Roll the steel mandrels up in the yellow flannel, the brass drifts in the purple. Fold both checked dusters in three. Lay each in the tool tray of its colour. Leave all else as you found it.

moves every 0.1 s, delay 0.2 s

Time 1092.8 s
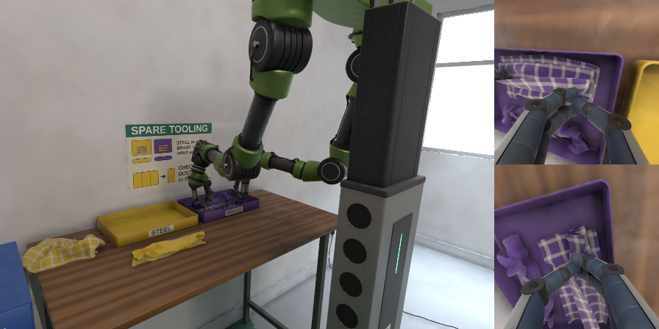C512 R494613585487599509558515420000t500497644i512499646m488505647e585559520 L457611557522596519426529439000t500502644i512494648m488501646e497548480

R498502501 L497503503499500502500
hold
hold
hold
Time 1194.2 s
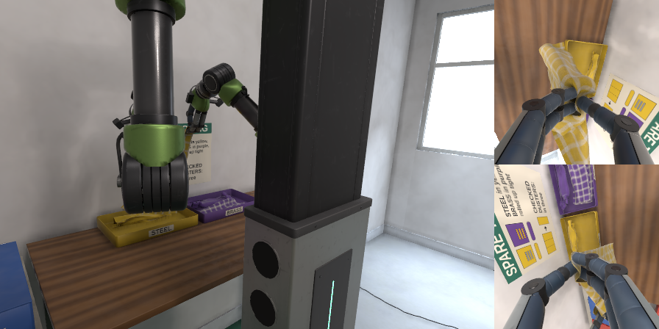C512 R452525506469588535552547429000t500496645i512502646m488504648e545535455 L420540474482590541437458565000t500510644i512493647m488493646e464533365

hold
hold
hold
hold
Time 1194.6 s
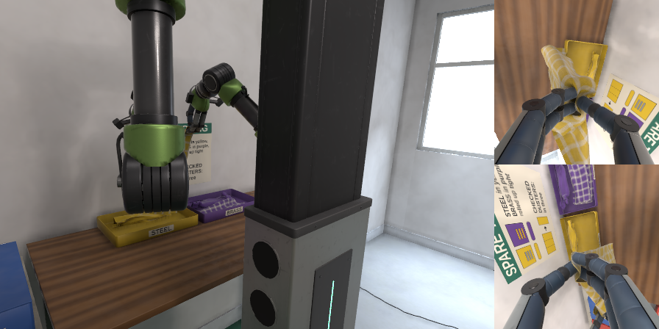C512 R452525506469588535552547429000t500496645i512502646m488504648e545535455 L420540474482590541437458565000t500510644i512493647m488493646e464533365

hold
hold
hold
hold
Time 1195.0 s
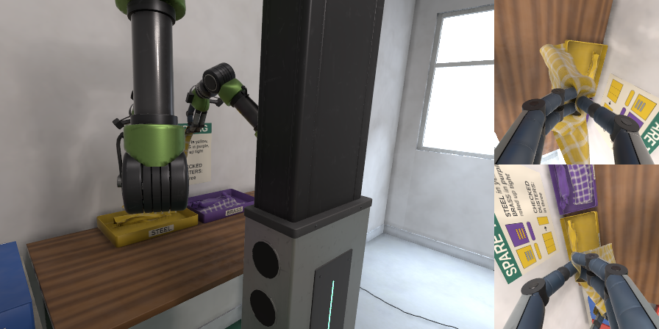C512 R452525506469588535552547429000t500496645i512502646m488504648e545535455 L420540474482590541437458565000t500510644i512493647m488493646e464533365

hold
hold
hold
hold
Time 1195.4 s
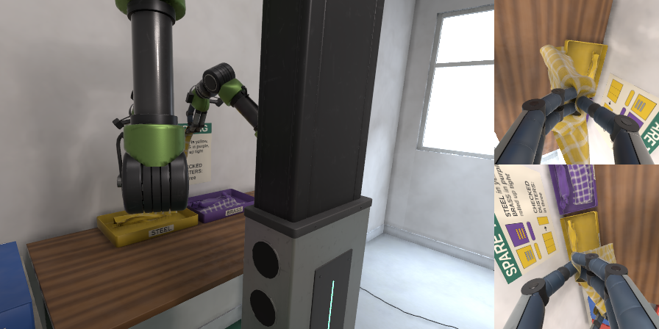C512 R452525506469588535552547429000t500496645i512502646m488504648e545535455 L420540474482590541437458565000t500510644i512493647m488493646e464533365

hold
hold
hold
hold
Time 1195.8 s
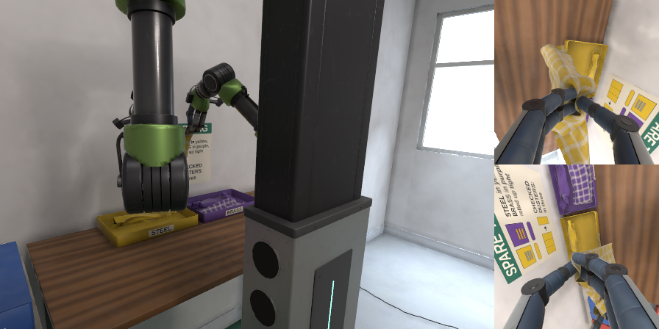C512 R452525506469588535552547429000t500496645i512502646m488504648e545535455 L420540474482590541437458565000t500510644i512493647m488493646e464533365

hold
hold
hold
hold
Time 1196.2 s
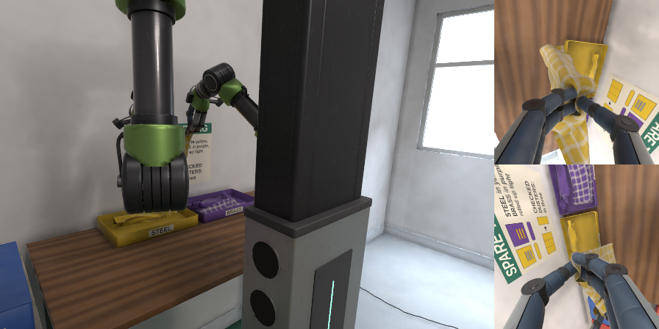C512 R452525506469588535552547429000t500496645i512502646m488504648e545535455 L420540474482590541437458565000t500510644i512493647m488493646e464533365

hold
Lt500480489i500519490m500517491
Lt500494496i500505496m500503497
Lt500514501i500484499m500483500
Lt500524502i500481500m500479501
Lt500525503i500476501m500475501
Lt500514501i500484500m500485500
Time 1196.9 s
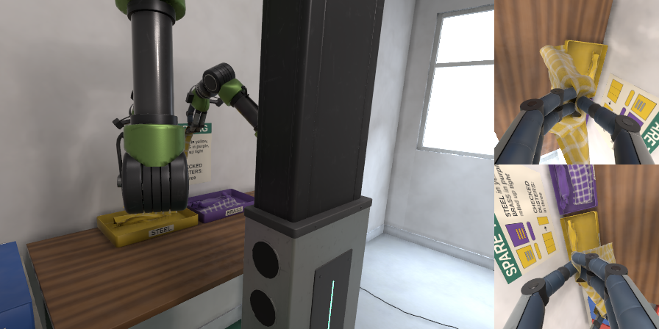C512 R452525506469588535552547429000t500496645i512502646m488504648e545535455 L420540474482590541437458565011t500515644i512487646m488486646e464533365

hold
hold
Lm500499500
hold
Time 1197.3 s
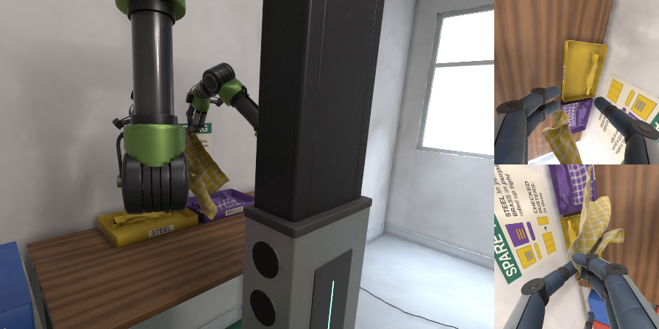C512 R452525506469588535552547429000t500496645i512502646m488504648e545535455 L420540474482590540437458565049t500534646i512468646m488468646e464533365

L500500498500500499500
R501499499501501499500 L498500496501500498500
R501498499502501498500 L495502492501500496500
R501498499503502497500 L491504488501500495500
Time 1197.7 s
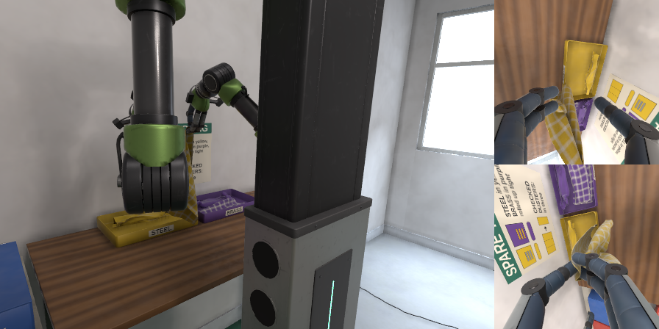C512 R452525506469588535552547429000t500496645i512502646m488504648e545535455 L420540474483590541437459565050t500534646i512467646m488467646e465533365

R502497500504503496500 L489506485500500493500
R502497500505503496500 L489508485500500492500
R502497500505504495500 L491509487500500492500
R502497500505504495500 L494511490501500492500
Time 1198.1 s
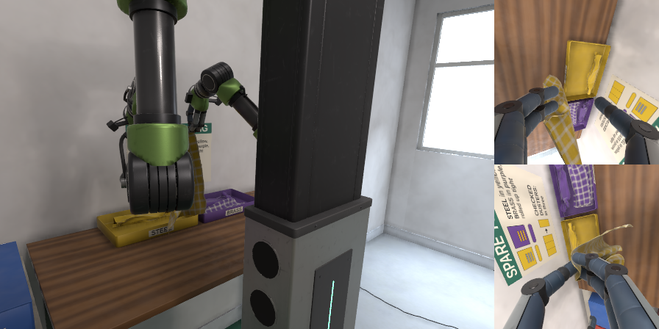C512 R452524507473588539552547429000t500496645i512502646m488504648e543535456 L418541471488590541434462565050t500534646i512467646m488467646e468533364

R502497500504504495500 L496512493501500493500
R502497500504503495500 L498513495500500493500
R502498500504503495500 L499514496500499493500
R502498500505503495500 L499515496500499493500
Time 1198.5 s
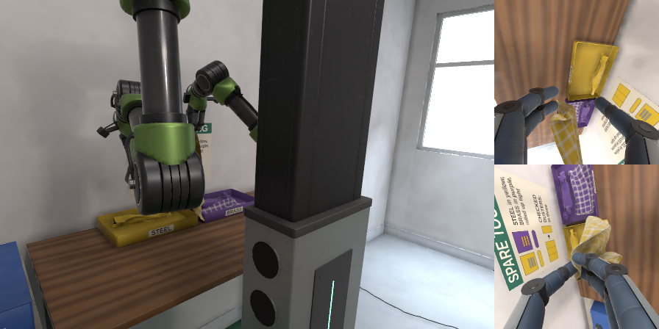C512 R453523507479587544552548429000t500496645i512502646m488504648e541535457 L415545468496591541431468565050t500534646i512467646m488467646e470533364

R502497500505504495500 L499517497500498493500
R501497500505504495500 L499519497499499493500
R501497500505504495500 L499519497499498493500
R502498500505504495500 L499521497499498493500
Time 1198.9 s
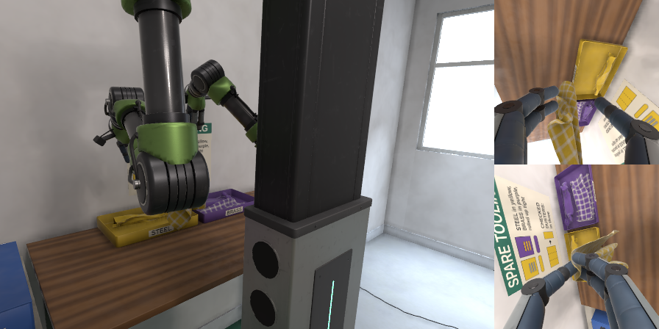C512 R453523507486586549552548430000t500496645i512502646m488504648e538535457 L415550467503591541428473564050t500534646i512467646m488467646e471533365

R502497500505503495500 L500521497499498493500
R502497500505503496500 L500523498499498494500
R502497500504503496500 L500524498498498494500
R502497500504504495500 L501526498498497494500
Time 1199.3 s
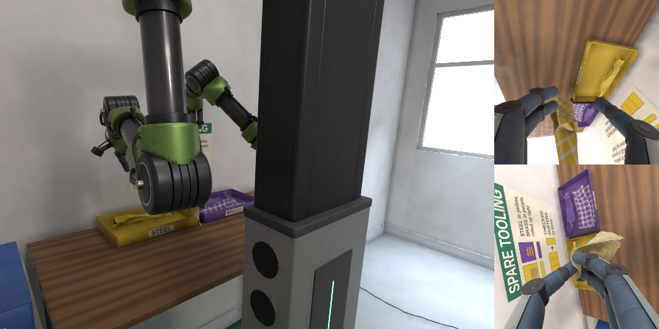C512 R454522508493584554552549430000t500496645i512503646m488504648e536535457 L414557466509591540425480563050t500534646i512467646m488467646e472533366

R502498500504504495500 L501526498498497494500
R502498500504503496500 L501524499499497495500
R502498500504503496500 L501521499499498496500
L501516499499499497500
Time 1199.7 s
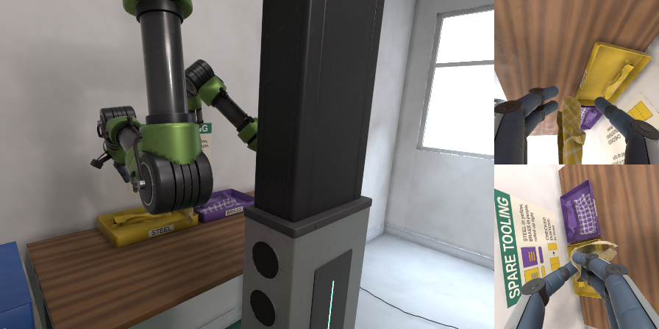C512 R454521508499582557552550430000t500496645i512503646m488504648e533535457 L414565466514591538422487561050t500534646i512467646m488467646e472533366

R502498499502502498500 L501511499499499498500
hold
Rm500476487
hold
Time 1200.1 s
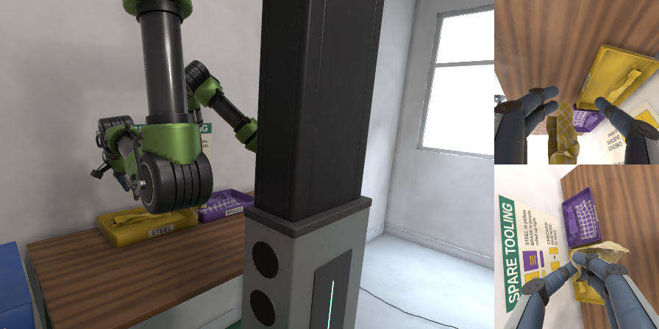C512 R454521508503580560552550430000t500496645i512503646m488504648e532535457 L414571466517591537421490560050t500534646i512467646m488467646e472533367

R501500500
hold
hold
hold
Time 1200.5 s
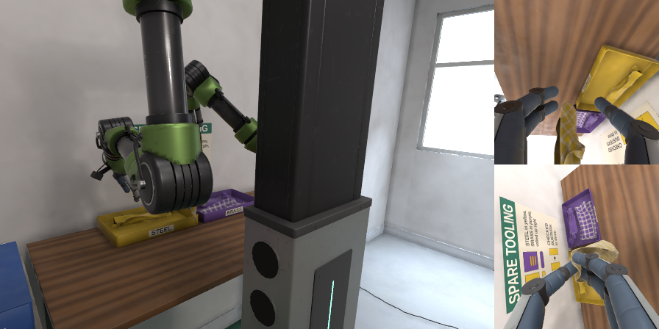C512 R454521508503580560551550430000t500496645i512503646m488504648e532535457 L414571466517591537421490560050t500534646i512467646m488467646e472533367

hold
hold
hold
hold
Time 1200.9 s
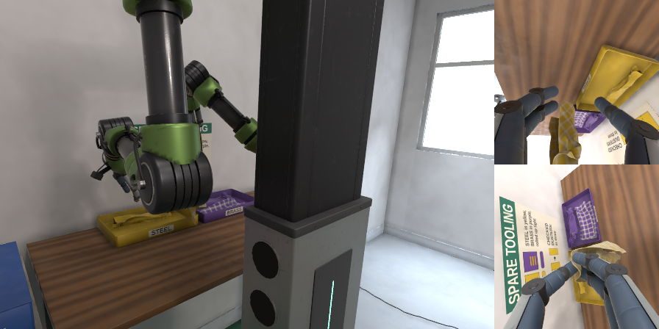C512 R454521508503580560551550430000t500496645i512503646m488504648e532535457 L414571466517591537421490560050t500534646i512467646m488467646e472533367

hold
hold
hold
hold
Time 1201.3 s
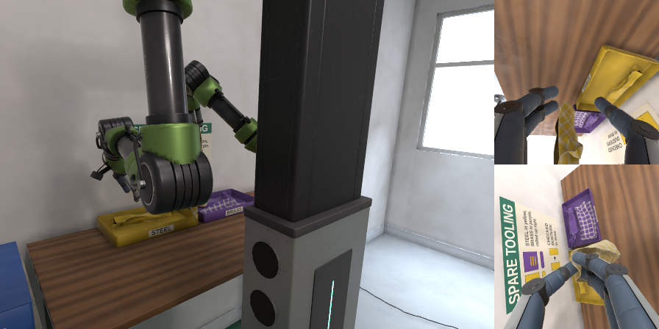C512 R454521508503580560551550430000t500496645i512503646m488504648e532535457 L414571466517591537421490560050t500534646i512467646m488467646e472533367

hold
hold
hold
hold
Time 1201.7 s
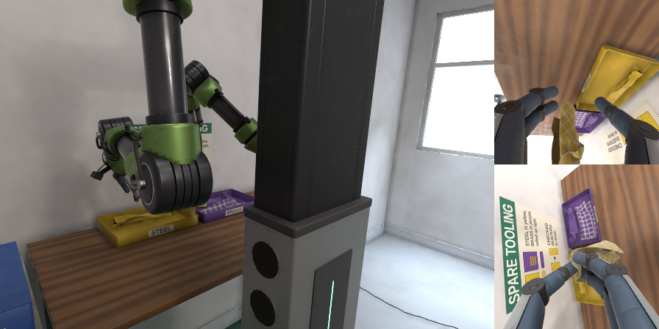C512 R454521508503580560551550430000t500496645i512503646m488504648e532535457 L414571466517591537421490560050t500534646i512467646m488467646e472533367

hold
hold
hold
hold
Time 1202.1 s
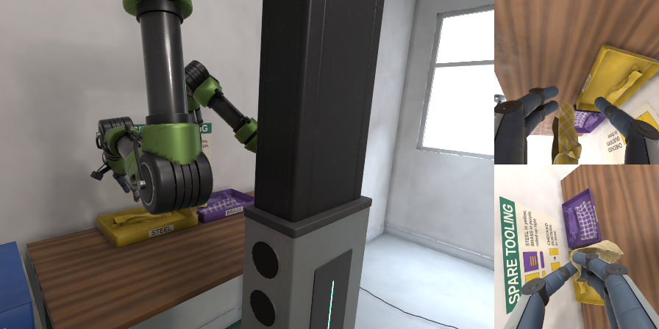C512 R454521508503580560551550430000t500496645i512503646m488504648e532535457 L414571466517591537421490560050t500534646i512467646m488467646e472533367

hold
hold
hold
hold
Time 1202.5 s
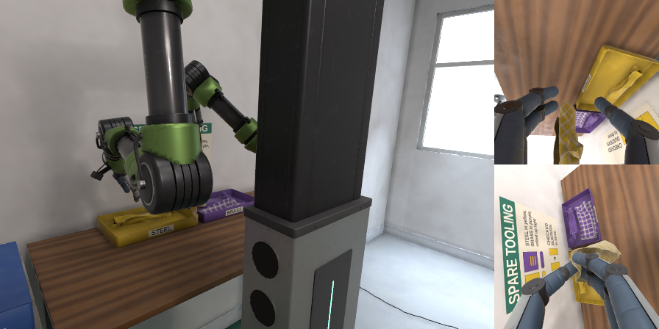C512 R454521508503580560551550430000t500496645i512503646m488504648e532535457 L414571466517591537421490560050t500534646i512467646m488467646e472533367

hold
hold
hold
hold
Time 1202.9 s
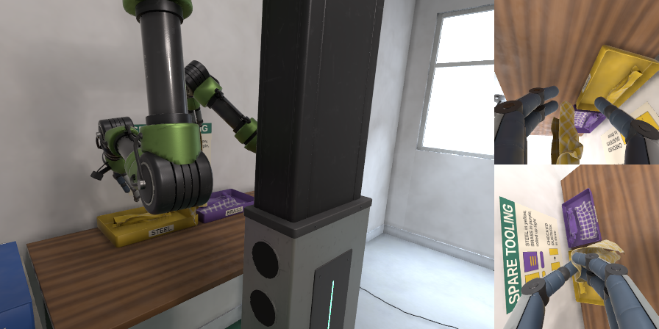C512 R454521508503580560551550430000t500496645i512503646m488504648e532535457 L414571466517591537421490560050t500534646i512467646m488467646e472533367

hold
hold
hold
hold
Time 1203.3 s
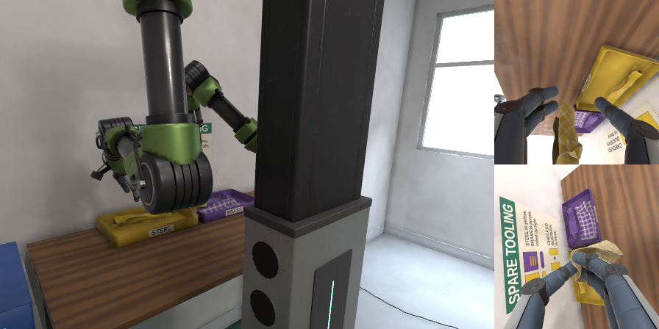C512 R454521508503580560551550430000t500496645i512503646m488504648e532535457 L414571466517591537421490560050t500534646i512467646m488467646e472533367

hold
hold
hold
hold
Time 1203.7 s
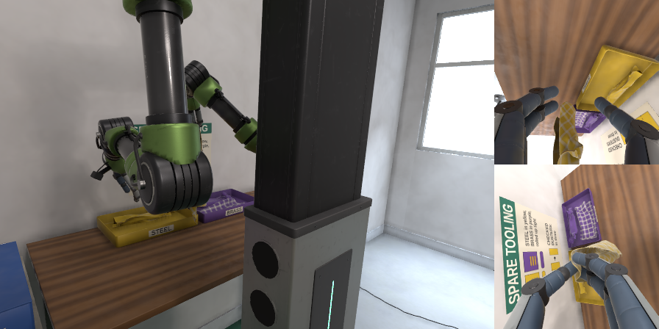C512 R454521508503580560551550430000t500496645i512503646m488504648e532535457 L414571466517591537421490560050t500534646i512467646m488467646e472533367

hold
hold
hold
hold
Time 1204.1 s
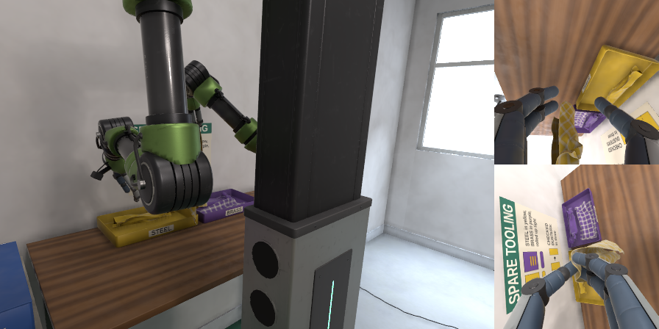C512 R454521508503580560551550430000t500496645i512503646m488504648e532535457 L414571466517591537421490560050t500534646i512467646m488467646e472533367

hold
hold
hold
hold
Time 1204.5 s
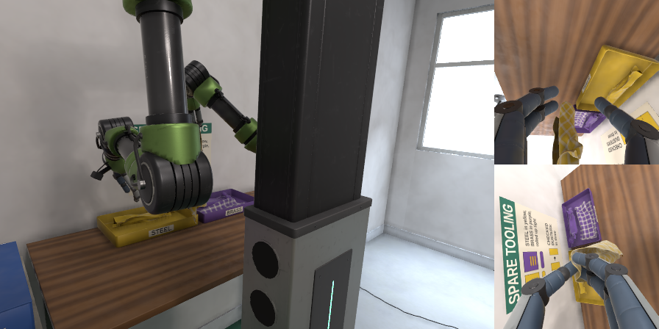C512 R454521508503580560551550430000t500496645i512503646m488504648e532535457 L414571466517591537421490560050t500534646i512467646m488467646e472533367

hold
L502499500502499502500t500492500i500507500m500507500
L503498501504499505500t500497499i500501500m500501500
L505497502507499509500t500489498i500508499m500508499
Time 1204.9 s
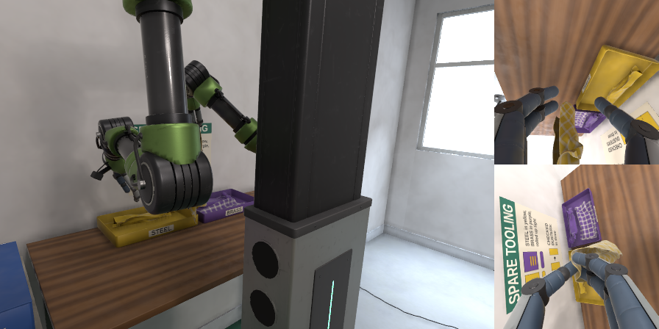C512 R454521508503580560551550430000t500496645i512503646m488504648e532535457 L414571466517591538420490560047t500533646i512468646m488468646e472533367

L507496503510499512500t500495500i500505500m500505500
L508496503511499513500
L508495504512500513500t500498501i500504501m500504501
L508495505513501513500t500497500i500502500m500502500
